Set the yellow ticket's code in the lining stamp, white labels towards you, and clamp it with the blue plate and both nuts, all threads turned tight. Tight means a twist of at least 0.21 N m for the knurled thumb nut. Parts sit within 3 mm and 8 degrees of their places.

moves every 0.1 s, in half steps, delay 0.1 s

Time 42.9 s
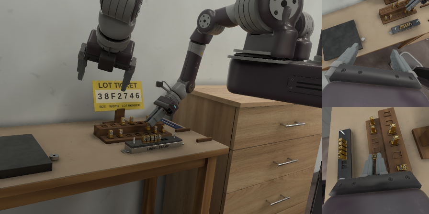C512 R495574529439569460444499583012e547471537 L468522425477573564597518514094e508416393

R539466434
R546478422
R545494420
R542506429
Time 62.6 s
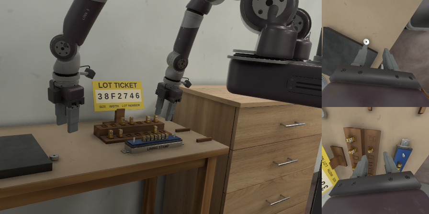C512 R508567534484597518577523441046e543447512 L439562448499598517574513433046e481451425

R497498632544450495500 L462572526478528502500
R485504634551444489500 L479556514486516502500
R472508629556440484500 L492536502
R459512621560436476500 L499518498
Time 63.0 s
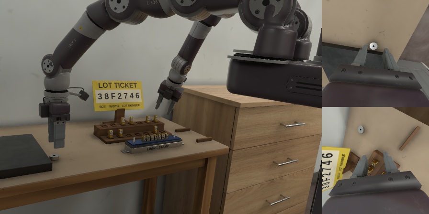C512 R508567562476588540593533483046e554458517 L431577454501600500557499418046e480476433

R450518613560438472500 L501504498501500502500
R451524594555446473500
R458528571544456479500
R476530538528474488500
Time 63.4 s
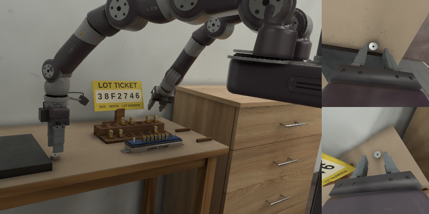C512 R498572586469573561593510535046e552477523 L430580454500600500557500418046e480478433

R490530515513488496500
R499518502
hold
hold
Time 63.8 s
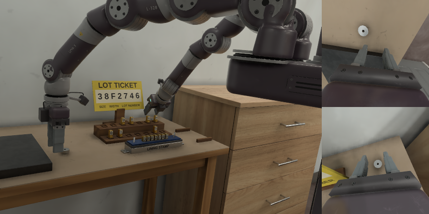C512 R494578592465567566588500547046e552488524 L430580454500600500557500418046e480478433

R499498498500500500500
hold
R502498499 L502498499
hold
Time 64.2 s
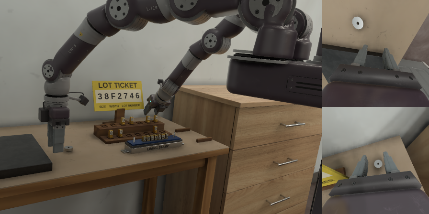C512 R494578592465567566588500547046e552488524 L430580454500600500557500418046e480478433

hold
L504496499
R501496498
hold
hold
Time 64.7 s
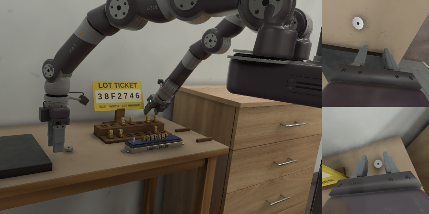C512 R494578591465567566588500547046e552488524 L430580454500600500557500418046e480478433

hold
L503496503507490502500
L504496513516474506500
L506498527528454509500
L509498537540436509500
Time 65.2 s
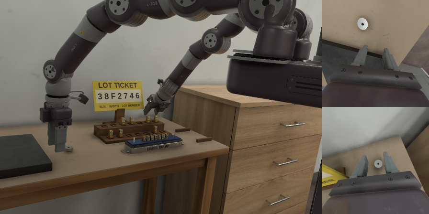C512 R494578592465567566588500547046e552488524 L431580456497600508568508427046e480476432

L508496541549426504500
L506492540554424499500e509494481
L506492540558426491500
L506492542562428486500
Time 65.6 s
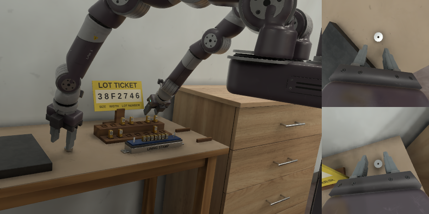C512 R494578592465567566588500547046e552488524 L432579465483592537594526479046e480471429

L506490542563434481500e528542475
L505488538560442478500
L505490530549458481500
L504492520534472488500
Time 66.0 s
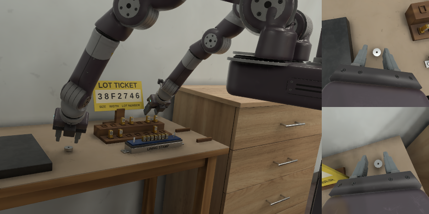C512 R494578591465567566588500547046e552488524 L433578473472573562594508533046e486477425

L503496510519488492500
L502498501508496498500
hold
L502496499
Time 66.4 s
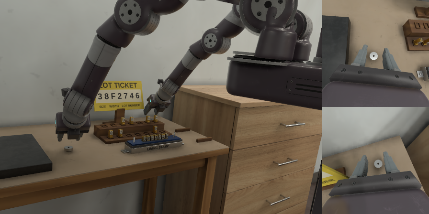C512 R494578591465567566588500547046e552488524 L433578475469567568591500541046e487481424

R503500497
R506508498 L502508501
R510518497 L502520499
R508524498 L502526499
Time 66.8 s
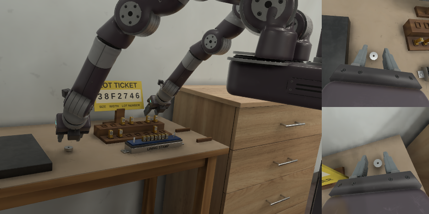C512 R495579591465567566588500547046e552489524 L433579475469567568591500541046e487482424

R506526498 L502526499
R504520499 L502522499
R503516497 L502516499
hold
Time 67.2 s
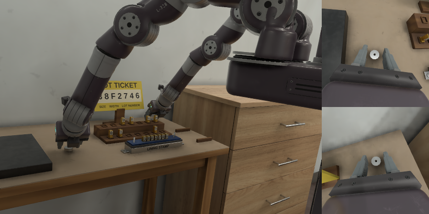C512 R495585591465567566588500547046e553494524 L433585476470567568591500541046e487487424

L502500499
R502498499
R502498499500500500473 L502498499500500500474
R502498499
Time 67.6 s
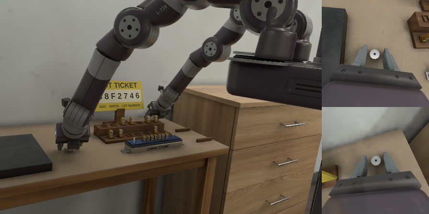C512 R495585591465567566588500547046e553496523 L433585476469567568591500541043e487489424

hold
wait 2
R502498499500500500492 L501498498500500500492
hold
hold
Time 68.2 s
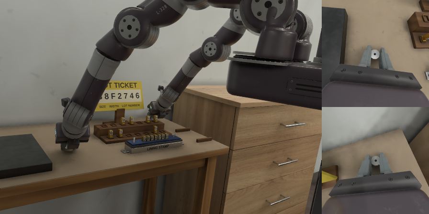C512 R495585591465567566588500547025e553496524 L433585475470567568591500541025e487489424

hold
R502482499 L502486499
R503462497 L504468499
R507436488 L508442500
R511420474 L516426504500502500500
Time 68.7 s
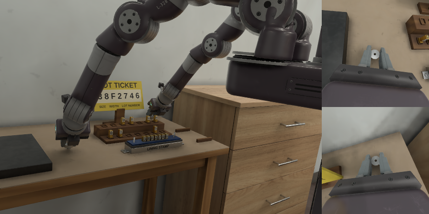C512 R495580591465567566588500547025e553492523 L433581475469567568591500541025e487486424

R520432442 L534438509500506500500
R528456412 L556458513500510500500
R535472392 L581476520502514499500
R538482382499500498500 L602488526502516499500
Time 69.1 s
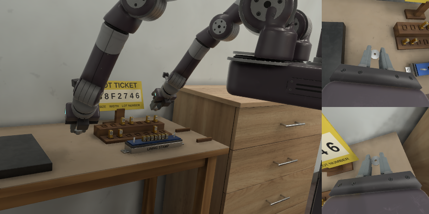C512 R500568576465567566588500547025e556476516 L442570477472567569593500537025e489472425

R539490378498496499500 L613494529500520500500
R539494378 L617494530500522500500
R537498378500494500500 L617492528500522500500
R536500377500490500500 L612494527502524499500
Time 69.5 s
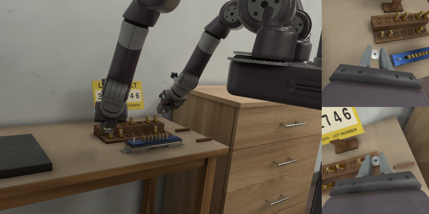C512 R508565550464567565587500549025e560467502 L466568483482567572597501524025e498466429

R536506377500488500500 L597496525501522498500
R535508379500486500500 L577498519501518498500
R532510390500486500500 L549506511500512500500
R527512409500488500500 L525516505
